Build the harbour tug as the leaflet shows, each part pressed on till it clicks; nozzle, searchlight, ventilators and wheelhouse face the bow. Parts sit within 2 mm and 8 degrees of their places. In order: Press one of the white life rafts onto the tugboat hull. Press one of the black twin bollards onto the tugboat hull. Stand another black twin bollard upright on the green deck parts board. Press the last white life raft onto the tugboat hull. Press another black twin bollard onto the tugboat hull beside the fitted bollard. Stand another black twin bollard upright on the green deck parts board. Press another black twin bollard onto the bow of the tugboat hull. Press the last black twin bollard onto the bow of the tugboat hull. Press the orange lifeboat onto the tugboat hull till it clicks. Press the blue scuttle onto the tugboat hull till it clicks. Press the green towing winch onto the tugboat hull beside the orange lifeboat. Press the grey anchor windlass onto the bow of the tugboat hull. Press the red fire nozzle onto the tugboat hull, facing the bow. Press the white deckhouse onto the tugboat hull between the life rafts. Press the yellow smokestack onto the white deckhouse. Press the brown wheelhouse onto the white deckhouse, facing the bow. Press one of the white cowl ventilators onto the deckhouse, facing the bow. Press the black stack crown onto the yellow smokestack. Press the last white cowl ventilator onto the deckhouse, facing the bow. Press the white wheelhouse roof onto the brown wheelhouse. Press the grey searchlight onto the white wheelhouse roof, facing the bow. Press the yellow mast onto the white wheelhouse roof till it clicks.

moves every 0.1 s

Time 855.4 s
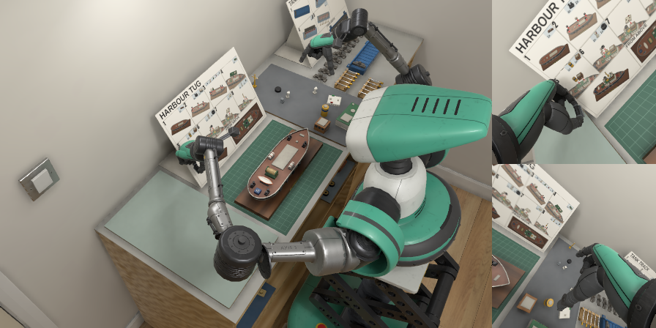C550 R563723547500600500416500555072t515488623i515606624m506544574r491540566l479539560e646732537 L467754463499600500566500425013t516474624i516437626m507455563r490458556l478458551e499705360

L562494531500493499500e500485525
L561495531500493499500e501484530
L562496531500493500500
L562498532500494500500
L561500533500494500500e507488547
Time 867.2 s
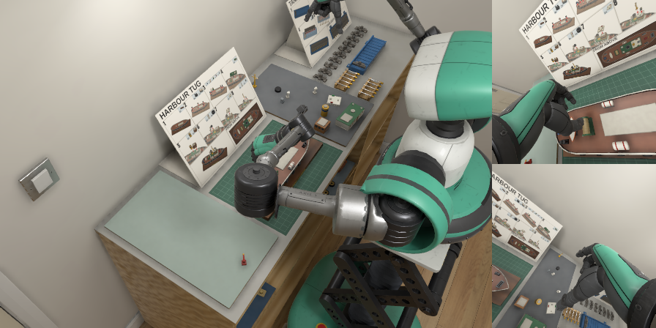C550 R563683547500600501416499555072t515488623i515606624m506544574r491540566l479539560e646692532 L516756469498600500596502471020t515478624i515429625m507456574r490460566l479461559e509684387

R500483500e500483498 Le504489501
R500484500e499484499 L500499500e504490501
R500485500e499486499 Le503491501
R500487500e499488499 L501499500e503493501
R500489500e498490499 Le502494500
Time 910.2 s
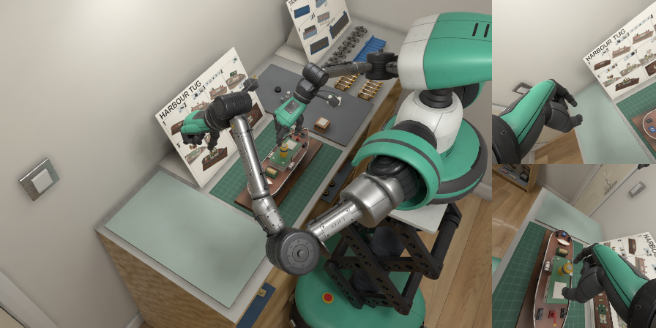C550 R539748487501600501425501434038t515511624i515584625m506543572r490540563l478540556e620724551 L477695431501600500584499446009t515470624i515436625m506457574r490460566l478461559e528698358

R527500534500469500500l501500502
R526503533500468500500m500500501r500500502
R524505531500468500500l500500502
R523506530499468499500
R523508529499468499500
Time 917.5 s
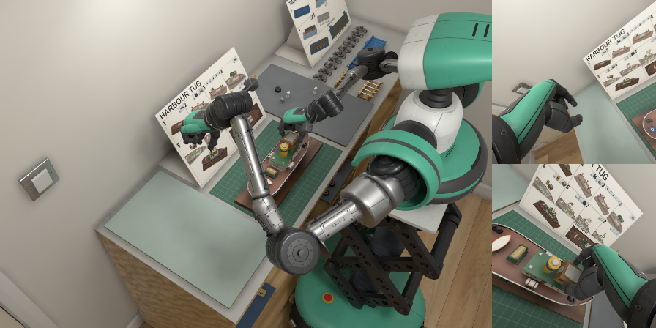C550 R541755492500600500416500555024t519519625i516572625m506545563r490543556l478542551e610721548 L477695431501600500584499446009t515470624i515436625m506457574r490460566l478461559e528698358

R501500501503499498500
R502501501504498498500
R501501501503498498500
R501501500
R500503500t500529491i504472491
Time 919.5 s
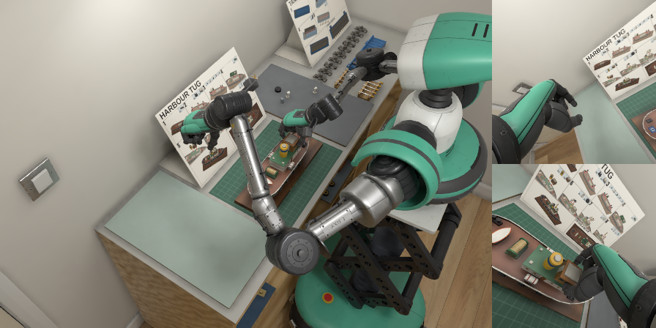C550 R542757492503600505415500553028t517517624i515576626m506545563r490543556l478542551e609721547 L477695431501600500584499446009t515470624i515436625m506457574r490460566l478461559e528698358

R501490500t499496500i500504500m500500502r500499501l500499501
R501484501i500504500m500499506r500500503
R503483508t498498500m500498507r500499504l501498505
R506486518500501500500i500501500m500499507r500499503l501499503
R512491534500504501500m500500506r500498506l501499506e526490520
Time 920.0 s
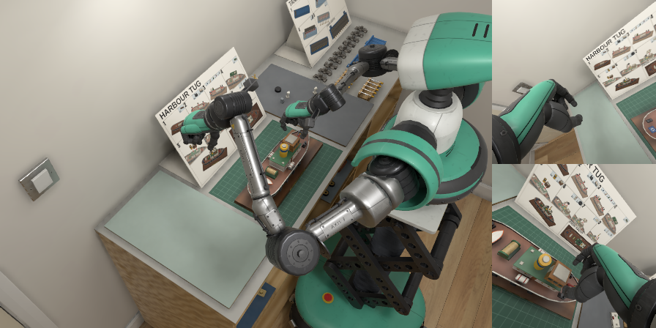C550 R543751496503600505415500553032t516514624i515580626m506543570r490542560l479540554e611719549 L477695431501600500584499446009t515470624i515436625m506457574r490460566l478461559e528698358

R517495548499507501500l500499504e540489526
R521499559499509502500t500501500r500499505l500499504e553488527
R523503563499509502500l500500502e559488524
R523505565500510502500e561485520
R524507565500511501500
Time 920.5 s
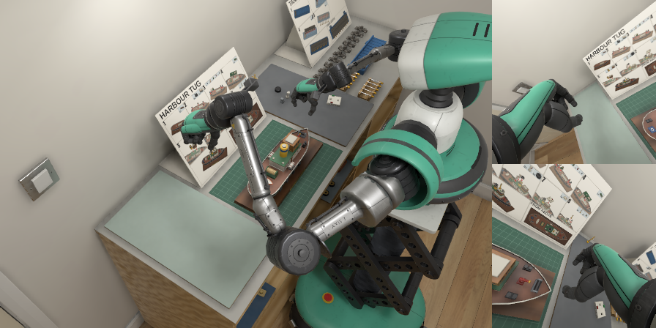C550 R553751524500600503424498565032t515514624i515579626m506543574r490540566l479539559e637713562 L477695432501600500584499446009t515470624i515436625m506457574r490460566l478461559e528698358

R523508564500511501500
R524511564501510501500
R523513564501510501500
R523514563501510501500
R523518562501509501500
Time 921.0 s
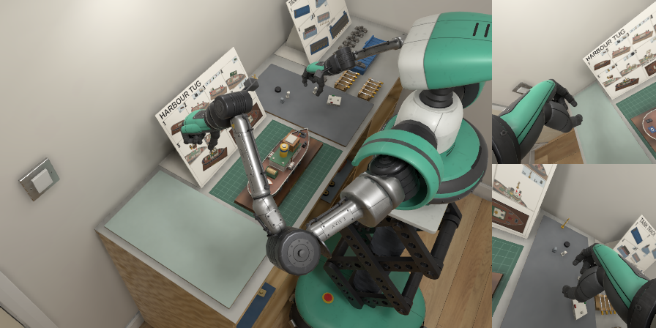C550 R566758560499600504438496579032t515514624i515579626m506543574r490540566l479539559e662704563 L477695431501600500584499446009t515470624i515436625m506457574r490460566l478461559e528698358

R522521560501508501500
R519524552501508501500
R515526542501507501500
R510525527501504501500
R505521514501502501500
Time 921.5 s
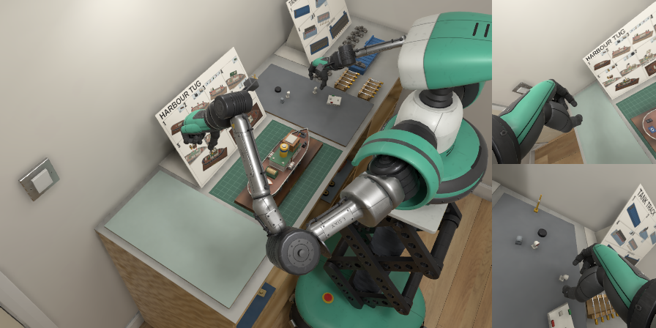C550 R574770582498600505447495584032t515514624i515579626m506543574r490540566l479539559e671701562 L477695432501600500584499446009t515470624i515436625m506457574r490460566l478461559e528698358

R502512505
hold
hold
hold
R499505499t500505500i500495500
R499511499500499500500
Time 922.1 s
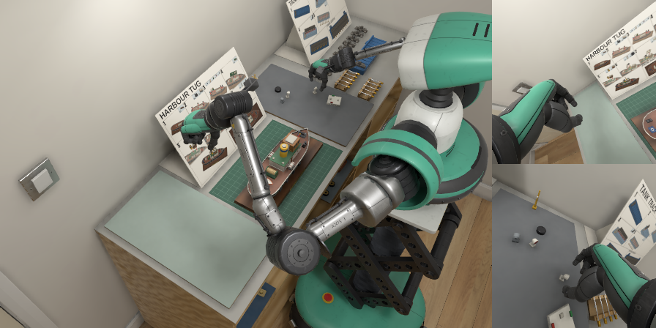C550 R574773583498600506447494585031t515515624i515579626m506543574r490540566l479539559e670702562 L477695431501600500584499446009t515470624i515436625m506457574r490460566l478461559e528698358

R499517499i500494500e496502501
R499517500500499500500t500504500i500494500
R499513500i500494500
R501510500t500503500i500494500
Rt500503500i500494500
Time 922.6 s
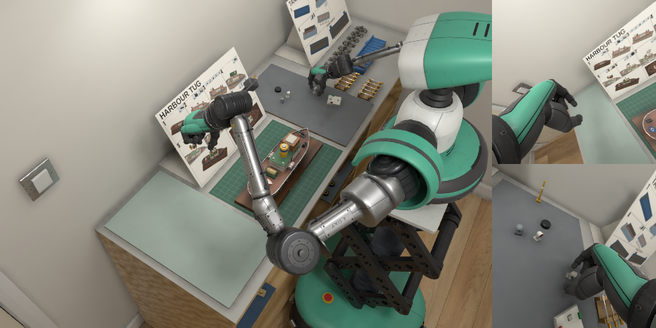C550 R574780583498600506446494584020t516521624i515570626m506543574r490540566l479539559e668704562 L477695432501600500584499446009t515470624i515436625m506457574r490460566l478461559e528698358

R500502499t500504500i500494500
Ri500494500
R500500500t499504500i500494500
Rt499504500i500493500
Rt500504500i501493500
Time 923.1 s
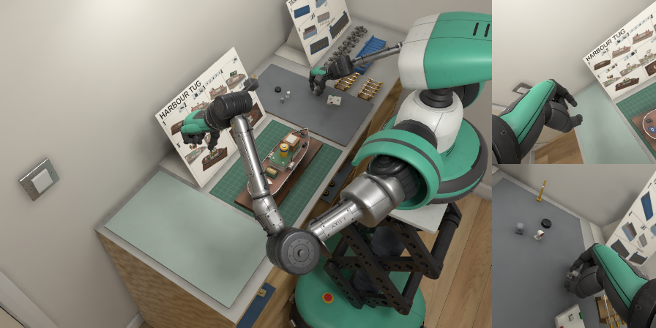C550 R574781582498600506446494584011t515526624i515561626m506543574r490540566l479539559e668704562 L477695431501600500584499446009t515470624i515436625m506457574r490460566l478461559e528698358

Rt500504500i501493500
Rt500504500i501493499
Rt500504500i501494499
Rt500505500
Rt500502499
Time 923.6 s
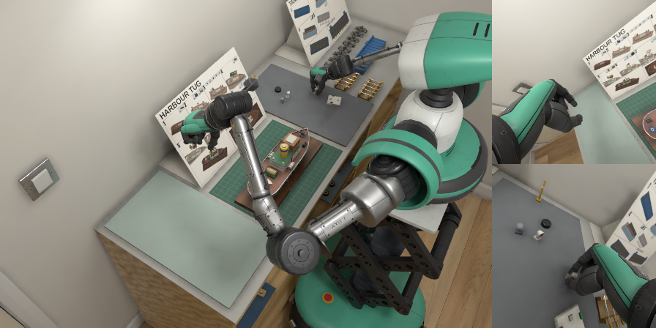C550 R574781582498600506446494584002t515531624i517553626m506543574r490540566l479539559e668704562 L477695431501600500584499446009t515470624i515436625m506457574r490460566l478461559e528698358

Rt501507498i501493497m500500499r500500498l500500499
Ri501492497m500500497r500500497l500500497
Rt501510498i501490497
Rt501511497i502490497m500500497r500500497
Rt501511497i502489496m500500497r500500497l501501498
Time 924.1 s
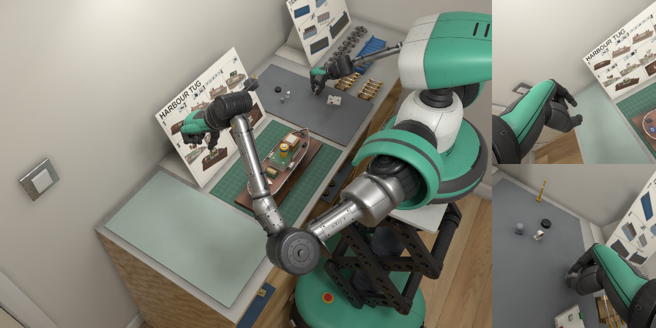C550 R574781582498600506446494584000t515532624i517551626m506543571r490540563l478539557e668704562 L477695431501600500584499446009t515470624i515436625m506457574r490460566l478461559e528698358

Rt501513496i502486495m500500497l501501498
Rt502514496m500500497r500500497l501501498
R500498499
R500490498m500500497r500500497l500500498
R498480496500499501500
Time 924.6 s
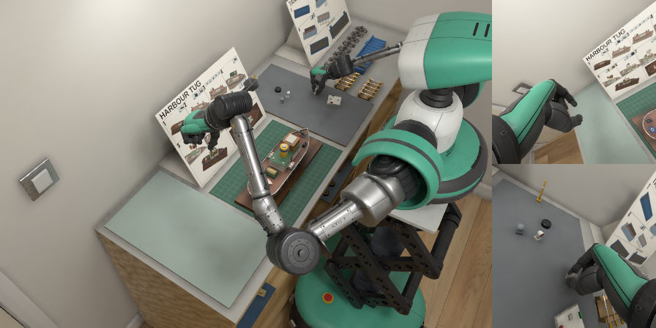C550 R574780582498600506446494584000t515532624i517550625m506544566r491540559l479540554e669703562 L477695432501600500584499446009t515470624i515436625m506457574r490460566l478461559e528698358

R493467485500497500500m500500497r499501498l500500498
R487458472500496500500
R480457457500495500500
R476463448500495500500m500501499r500501499l500501499
R473471442500494499500
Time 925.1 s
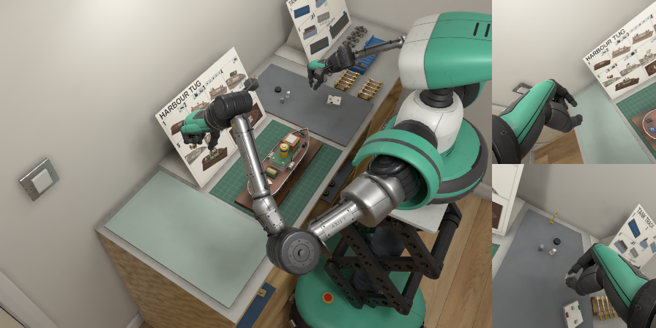C550 R568763569497600506441494581000t515532624i517550625m506544564r490541557l479541552e665703563 L477695431501600500584499446009t515470624i515436625m506457574r490460566l478461559e528698358

R471475439500494499500e459516505
R470480437500493500500r500502499
R470483437500493500500
R470486437500493500500
R470488436500494499500e438516488
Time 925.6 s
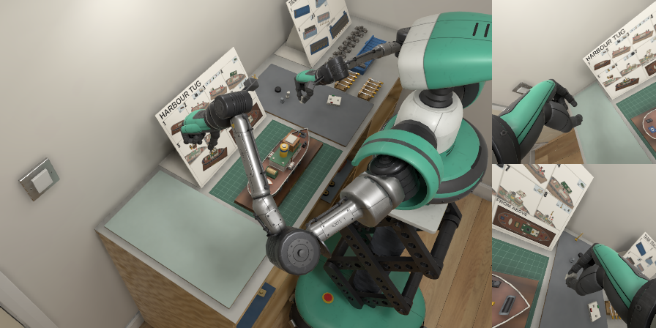C550 R551751535496600506432493573000t515532624i517550625m506545563r490543556l478541551e640712562 L477695431501600500584499446009t515470624i515436625m506457574r490460566l478461559e528698358

R470490436500494500500e437512482
R470492436499493500500e439510476
R470494436499493500500e441508470
R470496436500494500500e443506465
R471498437500494500500e448504461
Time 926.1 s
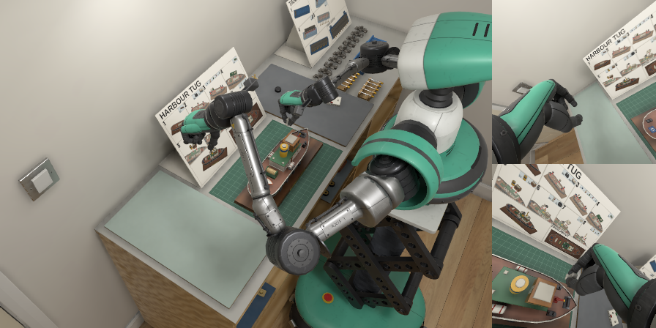C550 R536747502496600505424494565000t515532624i517550625m506545563r490543556l478541551e609717549 L477695432501600500584499446009t515470624i515436625m506457574r490460566l478461559e528698358

R473501440500495500500e455502460
R477504449500496500500
R482506461499497501500
R489512478499498501500
R496518491
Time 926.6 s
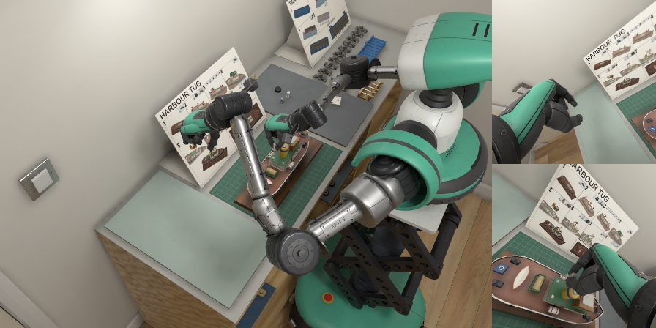C550 R525749479496600504420494560000t515532624i517550625m506545563r490543556l478541551e593718532 L477695431501600500584499446009t515470624i515436625m506457574r490460566l478461559e528698358

R499521498
R500520500
R500512501
R501505500
hold
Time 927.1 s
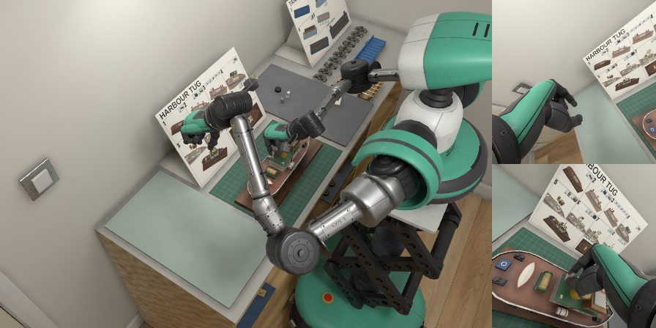C550 R525757478496600504420494560000t515532624i517550625m506545563r490543556l478541551e594722531 L477695431501600500584499446009t515470624i515436625m506457574r490460566l478461559e528698358

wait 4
R500499501
hold
hold
hold
R500501499t503515496i502488496
R501502499499499499500
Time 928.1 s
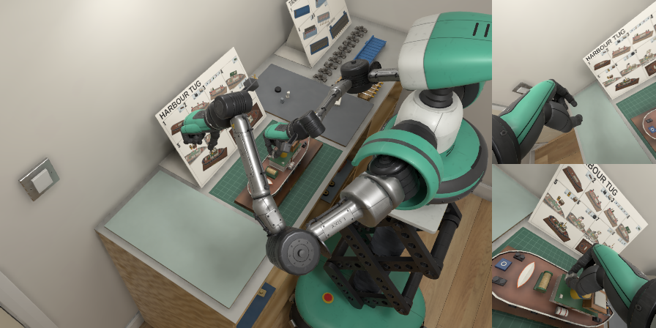C550 R525758478496600504420494560000t515532625i517550625m506545563r490543556l478541551e594722531 L477695431501600500584499446009t515470624i515436625m506457574r490460566l478461559e528698358

R501503499
R501504500t503513496i502491497
R500505500t502509497i501496498
R500505500t502508498i501497499m500500501r500499501l500500501
R500505500t501509498i500496499m500500502r500499502e500499501
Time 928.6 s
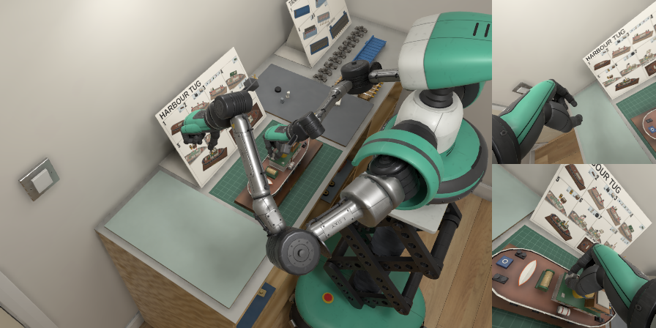C550 R525760478496600503419495559001t516531625i517550625m506545563r490543556l478542552e595723532 L477695431501600500584499446009t515470624i515436625m506457574r490460566l478461559e528698358

R500507500
R500509500t502511497i500494498
R500511501t503509497i501494498
R500511501
R500510501t501508498i502492497m500500501r500500501l501499501
Ri501492497m500500502r500499502
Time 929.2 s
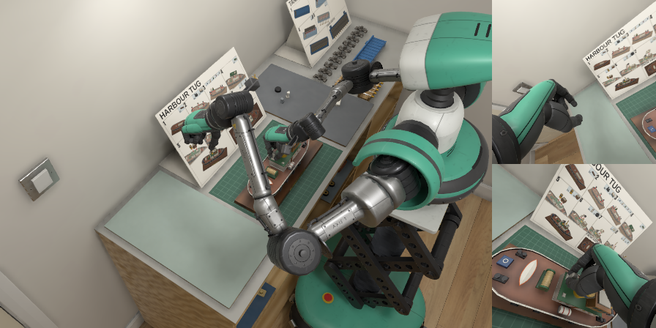C550 R525760478496600503419495559001t515532624i517550625m506545565r490542558l478541552e595722532 L477695431501600500584499446009t515470624i515436625m506457574r490460566l478461559e528698358

Rl501499502
Rt500507499i500495499l500500501
R502506499t501503500i501499500m500500499r500501499l500501500
R503503499t501500500i501501501
R503501499t501499499i501501500l500500499
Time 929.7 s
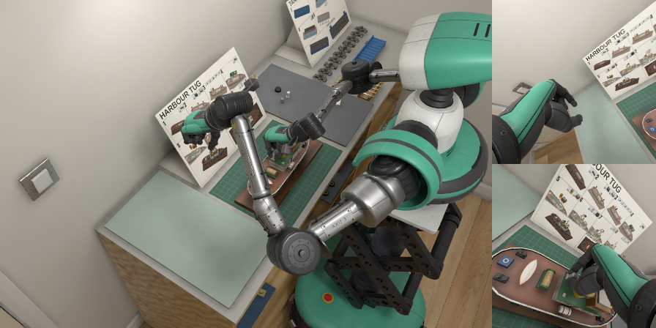C550 R525760478496600503420495559002t515531624i517551626m506545566r490542559l478541554e595722532 L477695431501600500584499446009t515470624i515436625m506457574r490460566l478461559e528698358

R503499498t500497499
R503499498t500497500i500502501
R503497498t500494501i499506501m500500501r500499501l500500501
R502490498t500490500i497518499m500499505r500500502l501499504
R501481499t500486500i497526496m500500506r500500502
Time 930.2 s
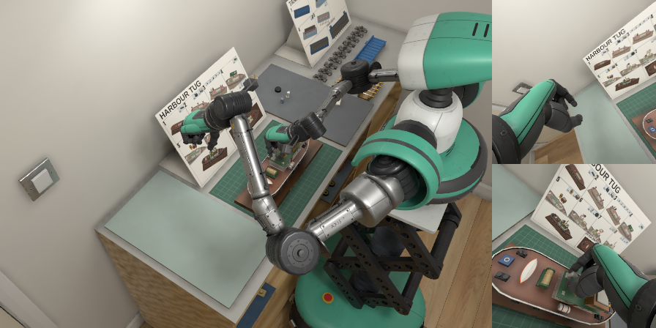C550 R526758477497600503419495559011t515525624i517558627m506544567r490542559l478540554e595722532 L477695431501600500584499446009t515470624i515436625m506457574r490460566l478461559e528698358

R501474501t500487500i498524496m500500506r500500502l500500503
R501472506t500493500i499511499m500500502r499500502l500500502e497488505
R502476518t500499500i500500502m500499503e503484516
R503483532t500502500i500496502r500500502l500500502e511479528
R505490548t500504500r500500502l500500501e524482537
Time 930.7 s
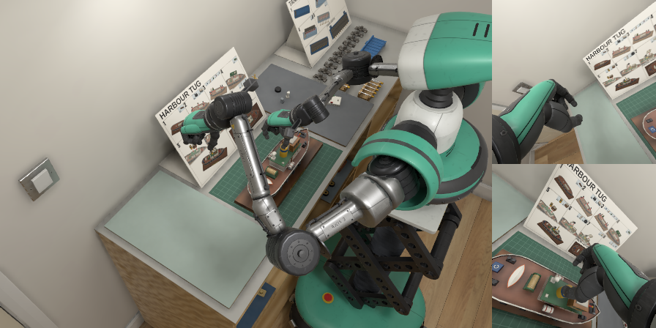C550 R527747482496600503419495559032t515514624i515578625m506543573r490542562l478540558e595715537 L477695431501600500584499446009t515470624i515436625m506457574r490460566l478461559e528698358

R506496560500499499500t500504500i500498500r500500502e535488539
R506501566l501499501e543494538
R507505567r500499501e545495533
R506507566500499500500r500499501e546500527
R506510565500499499500
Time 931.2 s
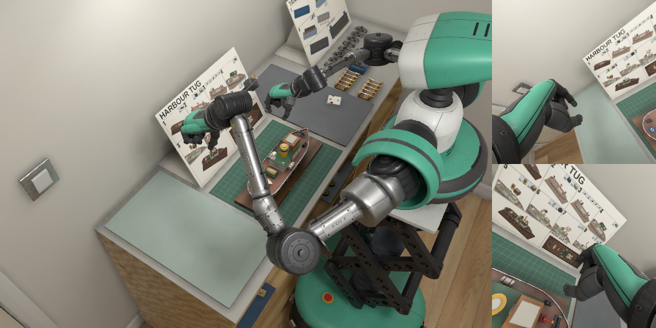C550 R530747516497600503418496558026t515518624i515575625m506543574r490541565l479539560e616711555 L477695432501600500584499446009t515470624i515436625m506457574r490460566l478461559e528698358

R507513565499499499500r500499501
R507513565499499499500
R506515565
R506516565500499500500
R506518564500499500500e524495506
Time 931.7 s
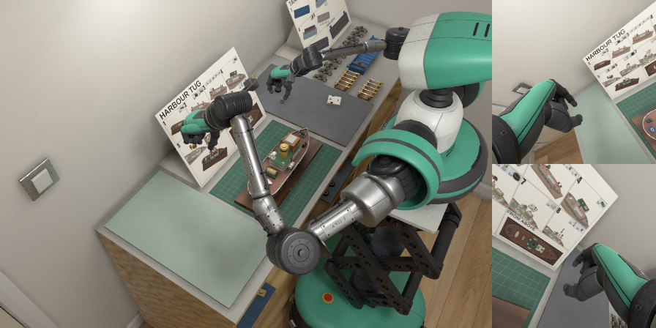C550 R533755549500600502417499556026t515518624i515575625m506543574r490540566l479539560e635710562 L477695431501600500584499446009t515470624i515436625m506457574r490460566l478461559e528698358

R506520563499499500500e520494505
R506524561499499500500
R505526559500499500500
R504528550
R503528540500500500500
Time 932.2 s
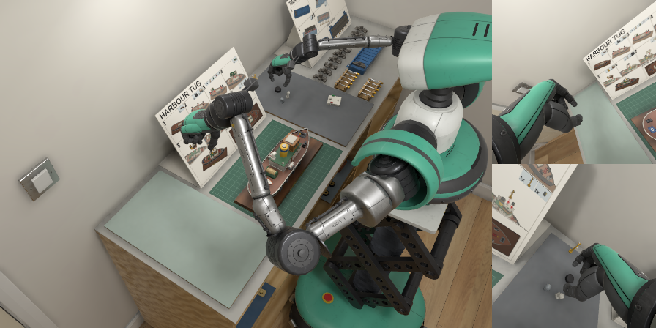C550 R536767580501600501416500554026t515518624i515575625m506543574r490540566l479539560e641710563 L477695432501600500584499446009t515470624i515436625m506457574r490460566l478461559e528698358

R502525525
R501520513
R500512504
hold
hold
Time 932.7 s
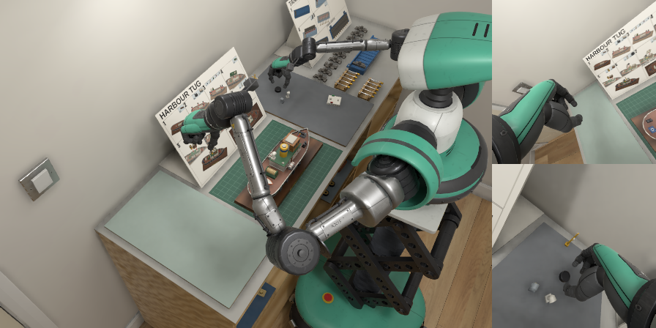C550 R536776587501600501416501554026t515518624i515575625m506543574r490540566l479539560e639712562 L477695431501600500584499446009t515470624i515436625m506457574r490460566l478461559e528698358

hold
hold
R499504499500499500500t500502500i500497500
R499508498t500504500i500495500
R500512498t500504500i500495500
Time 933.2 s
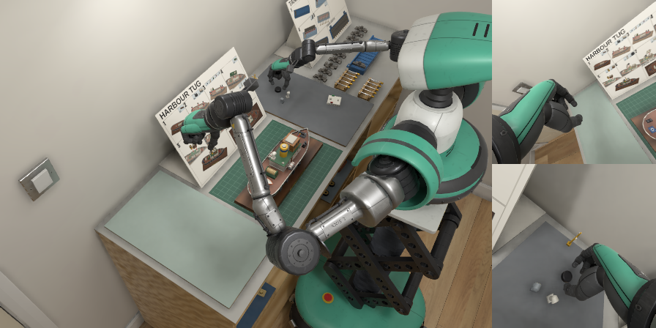C550 R536778586501600501416501554022t515520624i515572626m506543574r490540566l479539560e639713562 L477695431501600500584499446009t515470624i515436625m506457574r490460566l478461559e528698358

R500512499t500504500i500495500
R500511500t500504500i500495500
R500507500t500504500i500494500
Rt500504500i500494500
R500501500t500504500i500494500
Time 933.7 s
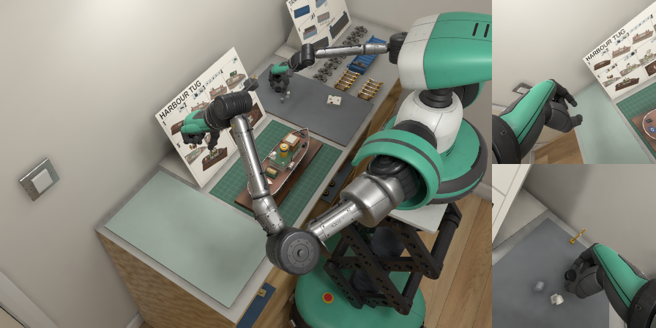C550 R536782586501600501416500554014t515525624i515565626m506543574r490540566l479539560e638715561 L477695431501600500584499446009t515470624i515436625m506457574r490460566l478461559e528698358

Rt500504500i501494500
Rt500503499i501495498
Rt500508498i501490497m500500498r500500498l500500498
Rt501514496i502486495m500500497r500500497l501500497
hold
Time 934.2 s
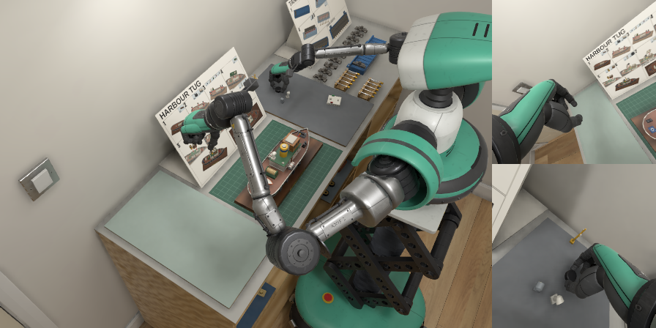C550 R536782586501600501416500554012t515526624i515563625m506543573r490540564l479539558e638715561 L477695431501600500584499446009t515470624i515436625m506457574r490460566l478461559e528698358

Rt501513497i502488497m500500497r500500497l501501497
R501498500t501506499i501494499m500500497r500500497
R501490498m500500497l500500498
R500479495m500500497r500500497l500500498
R499466485m500500497r500501498e505486505
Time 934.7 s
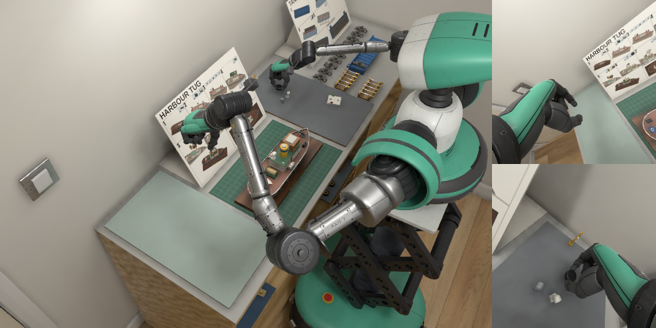C550 R536777585501600501416500554012t516526624i516564626m506543568r490540559l479540554e639714562 L477695432501600500584499446009t515470624i515436625m506457574r490460566l478461559e528698358

R499457471m500500497
R499455455t500507499i501492498m500501498r500501499l500501499
R499461444499499499500t500509498i501491497m500501498r500501499
R498467437t500510498i501490497m500501498r500501498l500501498
R498472434t501512497i502489496
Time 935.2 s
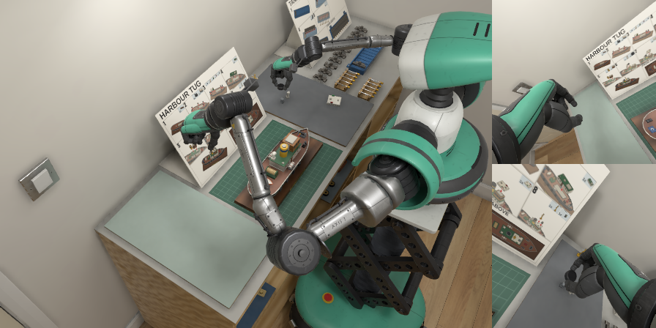C550 R535757560501600500415500553012t515526624i515563625m506545564r490542557l478541552e640709563 L477695431501600500584499446009t515470624i515436625m506457574r490460566l478461559e528698358

R498477432t501514496i502488496m500500498r499501498e481499498
R498480431500499500500t501515496i502486496l500501499
R497483429
R497486429
R498489429m500501500r500501500
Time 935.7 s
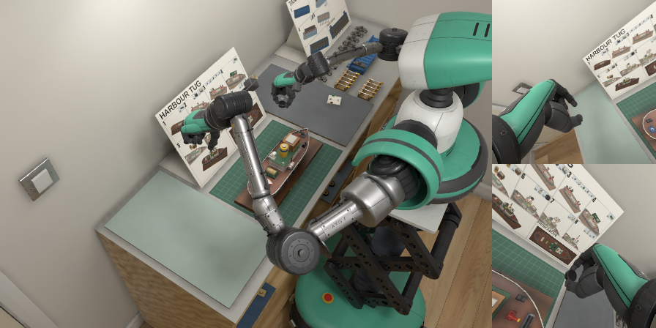C550 R534748528500600501415500553012t515527624i515563626m507544563r490542556l478542551e627710560 L477695431501600500584499446009t515470624i515436625m506457574r490460566l478461559e528698358

R498490429e455505481
R498493429e452504476
R498495431e453505471
R499499437e458506469
R499501447500499500500
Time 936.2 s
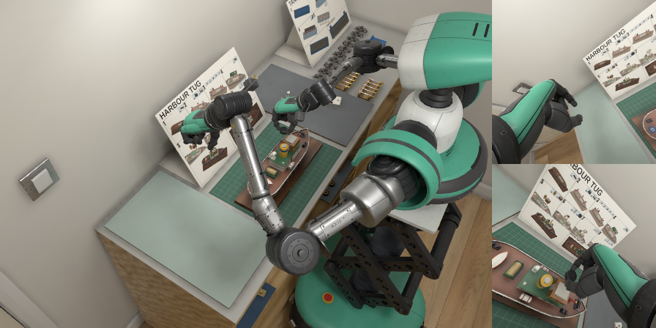C550 R533745490500600501415500553012t515527624i515563626m507545562r490543556l478542551e605713547 L477695431501600500584499446009t515470624i515436625m506457574r490460566l478461559e528698358

R500506462
R500507476
R500506489t502512497i502487496
Rt501508498i501491497
Rt501506499i501493498m500500501
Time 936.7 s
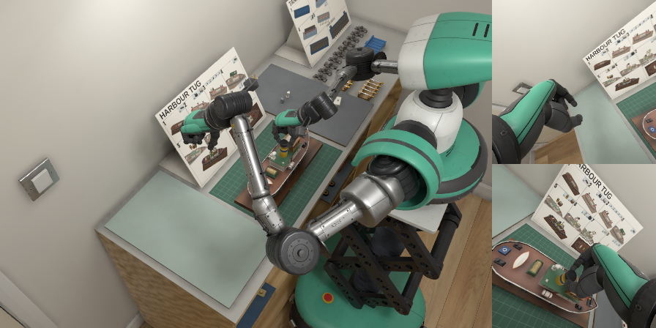C550 R533748481500600501415500552012t516527624i515563626m507545562r490543556l478542551e598716540 L477695431501600500584499446009t515470624i515436625m506457574r490460566l478461559e528698358

Rm500499502r500499501l501499501
hold
R501501500i501494498
R502503500501500501500
R502504500
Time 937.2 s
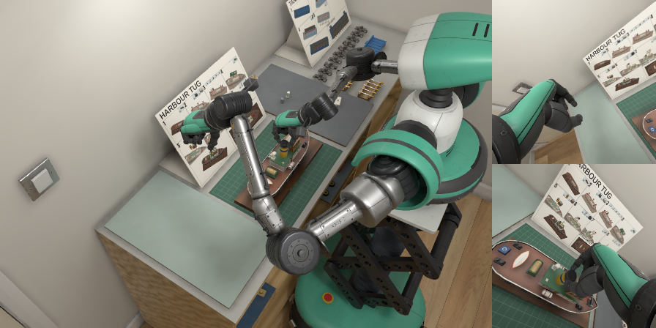C550 R534748481499600501415499552013t516526624i515563625m507544564r490542557l478541552e598716540 L477695431501600500584499446009t515470624i515436625m506457574r490460566l478461559e528698358

R501504500
R500503500
R500503500
hold
hold
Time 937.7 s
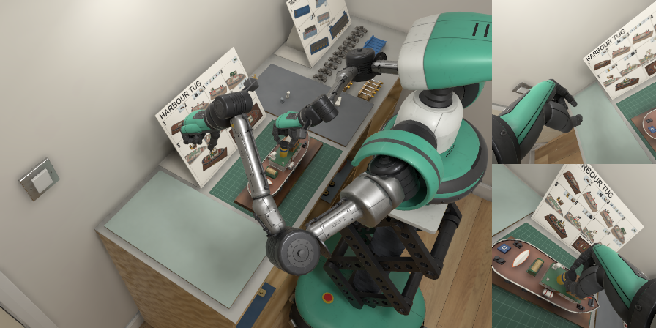C550 R534750481499600501415498552012t516526624i516563625m507544564r490542557l478541552e599716540 L477695431501600500584499446009t515470624i515436625m506457574r490460566l478461559e528698358

hold
R501500500t500503499i500497499
Rt499500500i500499500
R501499499t500499500i500501500
R501499499t500498500i500501500
R501498499t500497500i500502500
R501498500t500497500i500502500
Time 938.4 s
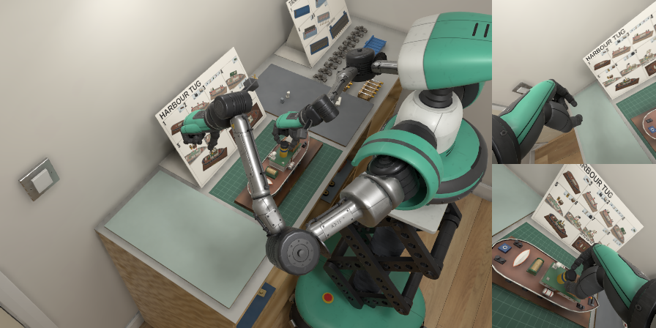C550 R534749481499600501415499552017t516524624i515567625m507544564r490542557l478541552e598716540 L477695431501600500584499446009t515470624i515436625m506457574r490460566l478461559e528698358

R501496500i500503500
R501494500
R502493499501500501500i500503500m500499503r500500502l500499502
R504493497m500500506l500499503
R509496495501500501500m500499507r500498506
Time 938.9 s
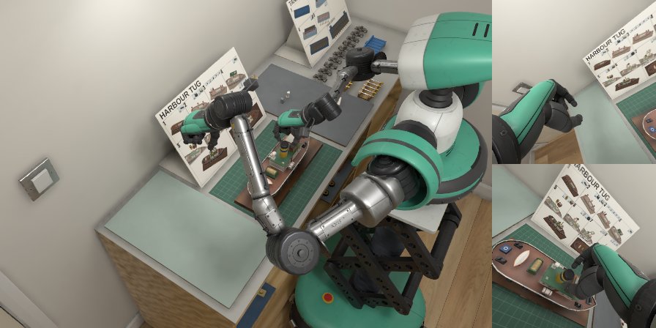C550 R535747480498600502415497552020t516522624i515570625m507544569r490542559l478540554e598716540 L477695431501600500584499446009t515470624i515436625m506457574r490460566l478461559e528698358

R513499493500500502500m500500506r500500504l501498503
R512501494m500500502r500501504l501498503
R508501497501500501500m500500502r500500502l501499503
R503502499r500500502
R501503499m500500502
